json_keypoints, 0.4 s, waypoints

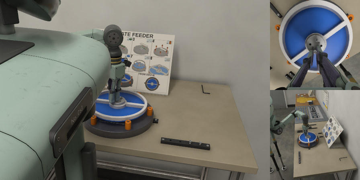R 606 -83 103, 0 0 -100, -61 -80 0, 8. Base. Camera -261 -306 589, 88 14 -45, 17 -98 4
{"arm": {"points": [606.3, -83.7, 222.5, 614.2, -72.3, 102.5, 597.3, -94.5, 102.5]}, "base": [0.0, 0.0, 0.000]}

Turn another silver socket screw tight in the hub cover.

{"arm": {"points": [612.0, -81.6, 222.5, 624.2, -82.2, 102.5, 598.8, -81.0, 102.6]}, "base": [0.1, 0.0, 0.000]}
